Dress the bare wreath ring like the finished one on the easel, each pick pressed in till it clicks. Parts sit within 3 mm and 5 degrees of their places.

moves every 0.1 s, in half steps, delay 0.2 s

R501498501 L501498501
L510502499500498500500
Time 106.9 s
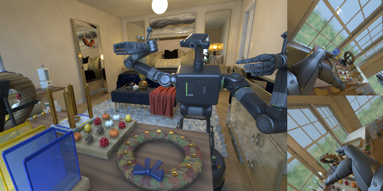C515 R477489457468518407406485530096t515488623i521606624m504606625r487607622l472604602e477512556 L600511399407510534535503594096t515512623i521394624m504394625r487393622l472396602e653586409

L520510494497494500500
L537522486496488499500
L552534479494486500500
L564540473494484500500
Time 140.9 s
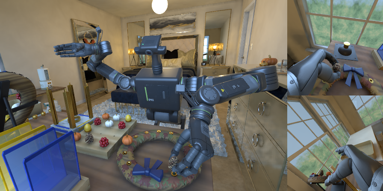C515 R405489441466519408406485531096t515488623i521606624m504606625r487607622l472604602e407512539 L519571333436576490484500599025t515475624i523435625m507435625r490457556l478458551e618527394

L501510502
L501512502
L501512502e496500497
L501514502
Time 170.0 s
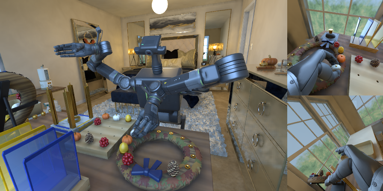C515 R405489441466518408406485531096t515488623i521606624m504606625r487607622l472604602e407512539 L489574383437576483476501597017t517470624i524439625m506436624r490457556l478459551e582516386

hold
hold
hold
hold
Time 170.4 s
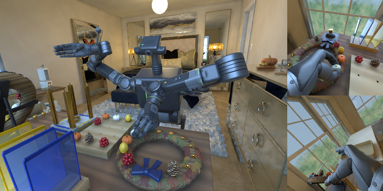C515 R405489441466519408406485531096t515488623i521606624m504606625r487607622l472604602e407512539 L489574383437576484476500597017t517470624i523439625m506436624r490457556l478459551e582515387

L503502501
L503506501502500499500e498510496
L503512501e496518493
L501516502e495524489
L503520501e497524490
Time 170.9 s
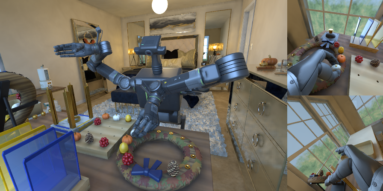C515 R405489441466518408406485531096t515488623i521606624m504606625r487607622l472604602e408512539 L489574383437576484476500597017t517470624i523439625m506436624r490457556l478459551e582515387

L503524501e494522492
L503528501e494522492
L503532501e491526491
L503534501e493526490
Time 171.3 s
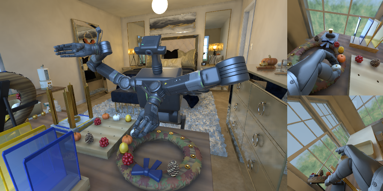C515 R405489441466518408406485531096t515488623i521606624m504606625r487607622l472604602e407512539 L489575383437575483476501597017t519470624i524439625m506437623r490457556l478459551e582518385

L502498499502500499500e499492503
Le500488504
hold
hold
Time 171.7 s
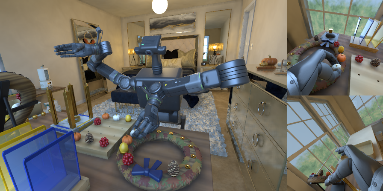C515 R405489441466519408406485531096t515488623i521606624m504606625r487607622l472604602e407512539 L490575383437576484476501597017t520469623i524438625m506437623r490457556l478459551e582518385

hold
hold
hold
L503502501502500499500t500473489i498514495m499513495
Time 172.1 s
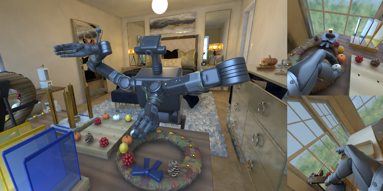C515 R405489441466518408406485531096t515488623i521606624m504606625r487607622l472604602e407512539 L489575383437576484476501597017t520469623i523438625m506437624r490457556l478459551e582518385

L504506503t500470487i498516494m499514494
L501510502501500497500e495516494
L501516502t500470487
L501520502
L504524503i497517493
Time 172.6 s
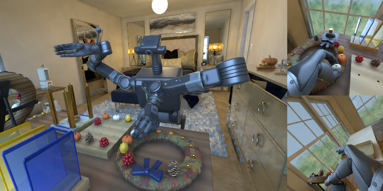C515 R405489441466518408406485531096t515488623i521606624m504606625r487607622l472604602e407512539 L489575383437576484476501597016t520469623i524438625m506437623r490457556l478459551e582519385

L504528503504500498500e494528492
L504532503
L501536502i497516494
L502500499500500500500
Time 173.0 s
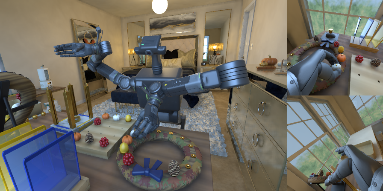C515 R405489441466518408406485531096t515488623i521606624m504606625r487607622l472604602e407512539 L489575383437575483476502597015t522468623i524439625m506438623r490457556l478459551e582521384

L500498500504500498500
L500500500
hold
hold
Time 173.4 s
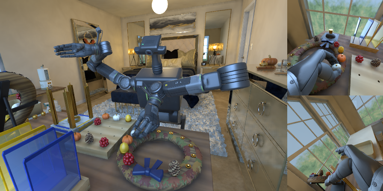C515 R405489441466519408406485531096t515488623i521606624m504606625r487607622l472604602e407512539 L490575382436575483476502597015t521468623i524438625m505438623r490457556l478459551e583523384

hold
L503498501500500500500
hold
hold
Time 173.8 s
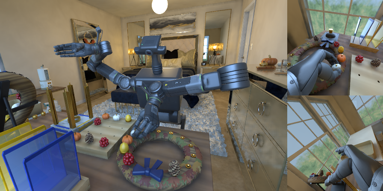C515 R405489441466518408406485531096t515488623i521606624m504606625r487607622l472604602e407512539 L489575382437576483476501597015t521468623i524438625m505438623r490457556l478459551e583522384

hold
L503498501
hold
hold
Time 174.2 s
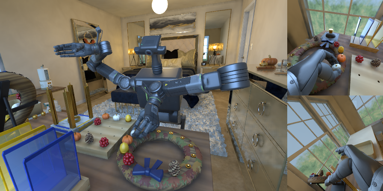C515 R405489441466518408406485531096t515488623i521606624m504606625r487607622l472604602e407512539 L490575383437576483476501597015t521468623i524438625m505438623r490457556l478459551e583522384

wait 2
Lt499483494i498509497m500507497
L501502502502500499500t500498500i500501500m500501500
Lt500501500i500499500m500499500
Lt500501500i500499500m500499500
L501502502502500499500t499501500i500498500m500498500
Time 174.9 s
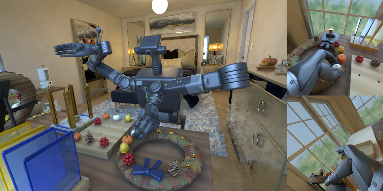C515 R405489441466518408406485531096t515488623i521606624m504606625r487607622l472604602e407512539 L490575383437576484476501597017t521469623i523438625m505438623r490457556l478459551e583522384

Lt499501500i500498500m500498500
L501502502t497507500i500491500m500491501r500501502l500501502
Lt495513500i500486500m500484502r500501504l500502505
Lt494512500i500489500m501482502r500503505l500501504
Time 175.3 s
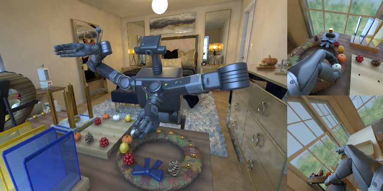C515 R405489441466518408406485531096t515488623i521606624m504606625r487607622l472604602e407512539 L490575383437576484476500597023t521473624i524435625m505435623r490457556l478459551e583522384

Lt496506500i500495500m501483502r500502506
Lm501496501r500500504l500500502
Lm500504500r500499504
Lm500507500r500500502
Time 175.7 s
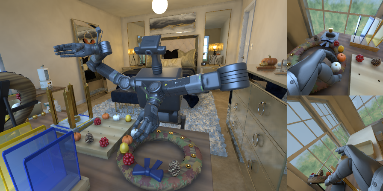C515 R405489441466519408406485531096t515488623i521606624m504606625r487607622l472604602e407512539 L489576383438577485476500597050t516485624i524422625m506418625r490460561l478460555e583522384

Lr500500502l501500502
Lr500501501
L503496501
Ll500500501
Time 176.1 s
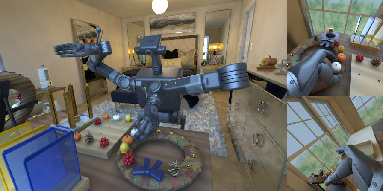C515 R405489441466518408406485531096t515488623i521606624m504606625r487607622l472604602e408512539 L489575383438577484476500597047t515484624i524423625m506422625r490459565l478460557e583522384

hold
Ll500501501
hold
L503490501
L504480503
L505468502
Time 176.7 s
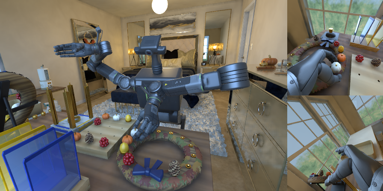C515 R405489441466518408406485531096t515488623i521606624m504606625r487607622l472604602e407512539 L490575383438577484476500597046t515484624i524423625m506423625r490460566l479461559e583522384

L506462504
L506466504
L504478503
hold
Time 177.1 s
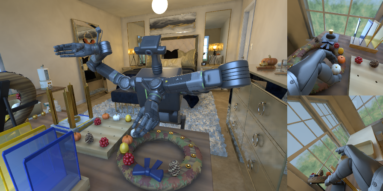C515 R405489441466518408406485531096t515488623i521606624m504606625r487607622l472604602e407512539 L490570383438577484476500597046t515484624i524423625m506423625r490460566l479461559e584520385

hold
L503498501
Lt500498500i500502500m500502500
L503496501t500493500i500508500m500508500
L504494498t500489500i500512500m500512500
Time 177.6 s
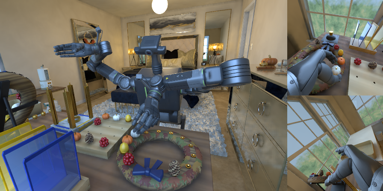C515 R405489441466519408406485531096t515488623i521606624m504606625r487607622l472604602e407512539 L490568383438577484476500597046t515484624i524423625m506423625r490460566l479461559e585519385

L504494498t500489500
Lt500495500
Lt500498500i500502500m500502500
Lt500502500
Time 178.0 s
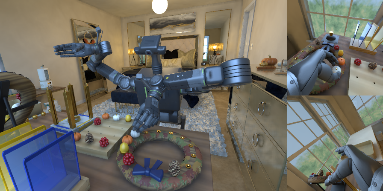C515 R405489441466518408406485531096t515488623i521606624m504606625r487607622l472604602e407512539 L491567383438577484476500597024t515473624i524434625m506434625r490460566l479461559e585519385

Lt500494499i499504499m500504499r500500499
Lt500500501i500501500m500501500r500500501
Lt500497499i500502499m500502499r499500500
L501498502t500501501i500498501m500498501r500500501
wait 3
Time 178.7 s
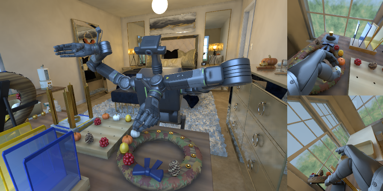C515 R405489441466519408406485531096t515488623i521606624m504606625r487607622l472604602e407512539 L490567383438577484476500597019t515471624i524437625m506437625r490460566l479461559e585519385

hold
L503500501
L503506501
L503510501e497502499
L503512501e496500500
L502512504m500501499
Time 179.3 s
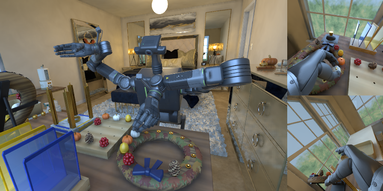C515 R405489441466518408406485531096t515488623i521606624m504606625r487607622l472604602e407512539 L490568383438577484476500597021t515471625i523435626m506435626r490460566l479461559e585519385

L502514504
L501512502
L502514504m499504499
L502518504t499499499m499505499
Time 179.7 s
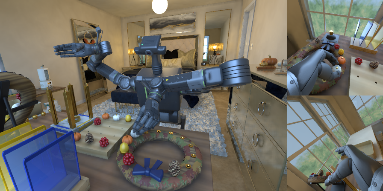C515 R405489441466519408406485531096t515488623i521606624m504606625r487607622l472604602e407512539 L491570383437576484475500597023t515472625i523435626m507432626r490460566l479461559e585519385

L502520504
L501522502m499506499
L500526504i500502499m499503499
L499524503t497494499i500505499m499505499r500500499
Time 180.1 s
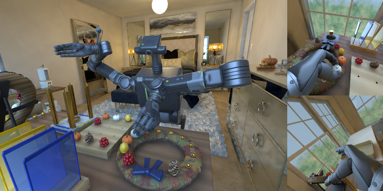C515 R405489441466518408406485531096t515488623i521606624m504606625r487607622l472604602e407512539 L491571383437576483475501597023t517472624i523435626m507432625r490460566l479461559e585521385

R502498499 L500498500500500500500t495492499i500506499m500506498r500500497l500499498
L500496500t496491498i499507498
Lt497490498m500507498r500500497l501500497
Lt499489497m500507497r500499498l501500498
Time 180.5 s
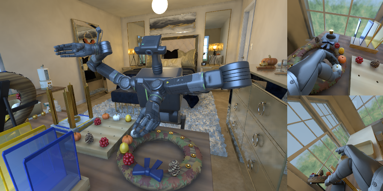C515 R405489441466519408406485531096t515488623i521606624m504606625r487607622l472604602e407512539 L491572383437576484476500597022t519471624i524437626m506431626r490460565l478461558e585521384

Lt499487497m500508498r500499498l500499498
hold
L501500502501500497500t499488497m500507498r500500498l500500499
Lt500495499i500502500m500503499r500500499
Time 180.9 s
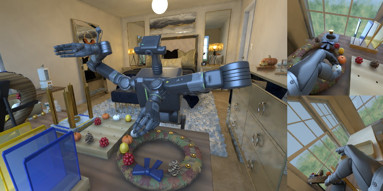C515 R405489441466518408406485531096t515488623i521606624m504606625r487607622l472604602e408512539 L491572383437576484476500597020t518470624i523438625m506432625r490459562l479460556e585521384

L501498502t500501500i500499500m500499500r500500501l500501501
Lt500502500m500498500
L501496502t500503500i500498500m500498500
Lt500503500i500498500m500498500l501500500
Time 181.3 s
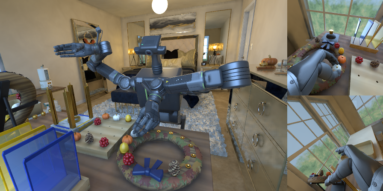C515 R405489441466518408406485531096t515488623i521606624m504606625r487607622l472604602e407512539 L491572383438577484476500597021t518470624i524437625m506432626r491459561l479460555e584521385

L501494502t500506500i500495500m500496500
L500488500t498511500i500488500m500490499r500500502l501500502
L502480499t498514500i500485500m500487499l500500502
L503468501t497511500i500488500m500491499
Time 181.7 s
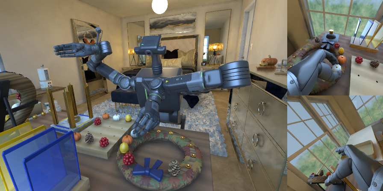C515 R405489441466519408406485531096t515488623i521606624m504606625r487607622l472604602e407512539 L490571383438577484476500597028t518474624i524434625m506428626r491459562l479461556e584521385

L502458499m500498500r499500502l500500502
L486454494500504500500e502478508
L468456485500512500500i500499500e495482507
L446466478500522500500e489494501
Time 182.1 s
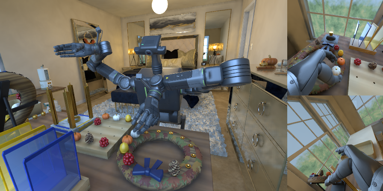C515 R405489441466518408406485531096t515488623i521606624m504606625r487607622l472604602e408512539 L490566383438577484476500597054t516487624i524420625m506417625r490459564l479461558e585518385

L433476471500530500500e486510494
L425490469501536502500e484520490
L424496467501542502500e482520491
L430502469498542501500
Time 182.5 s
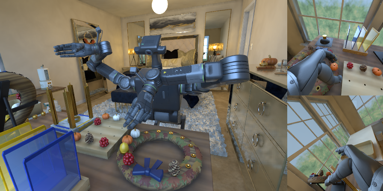C515 R405489441466519408406485531096t515488623i521606624m504606625r487607622l472604602e407512539 L481560379437577492487500599054t515488624i524419625m506419625r490459566l479461559e583517386

L436506472498540501500
L446516478499534503500
L460520483501528502500
L475522490500518500500
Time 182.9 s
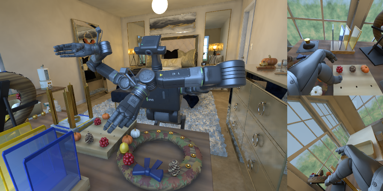C515 R405489441466518408406485531096t515488623i521606624m504606625r487607622l472604602e408512539 L467560374437577509514500599054t515488624i524419625m506419625r490459566l479461559e580521384

L488518495
L497512499
hold
hold
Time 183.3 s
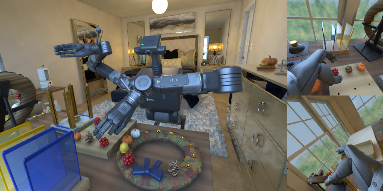C515 R405489441466519408406485531096t515488623i521606624m504606625r487607622l472604602e408512539 L461564372439577518528500596054t515488624i524419625m506419625r490459566l479461559e577525383

hold
L504516498t500495500i500505500m500505500
L505534497
L505544497t500495500i500505500m500505500e499524494
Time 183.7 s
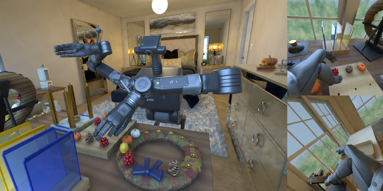C515 R405489441466518408406485531096t515488623i521606624m504606625r487607622l472604602e408512539 L461565372438577518527500596054t515488624i524419625m506419625r490459566l479461559e576526383

R503498501 L504538498t500496500i500505500m500505500e500520496
L502528499t500496500i500505500m500505500e498514496
L501518502i500505500m500505500e501512497
L502510504t500496500i500505500m500505500e499508498
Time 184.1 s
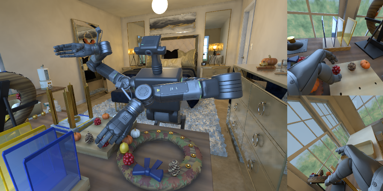C515 R405489441466519408406485531096t515488623i521606624m504606625r487607622l472604602e408512539 L461573371438577518527500596042t515482624i524426625m506426625r490459566l479461559e577530382

Lt500496500i500505500m500505500e500502500
L503498501t500496500i500505500m500505500
Lt500496500i500505500m500505500
Lt500501500i500505500m500500499
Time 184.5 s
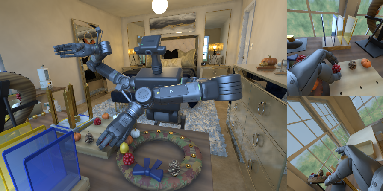C515 R405489441466518408406485531096t515488623i521606624m504606625r487607622l472604602e407512539 L461575371438577518527500596031t515478624i524433625m506432626r490459566l479461559e576531381

Lt500499500i500501500m500501500
Lt500492499i499503499m500504499l500500499
Lt501485497i499505498m500507498r500500497l500500497
Lt501487497l501500497
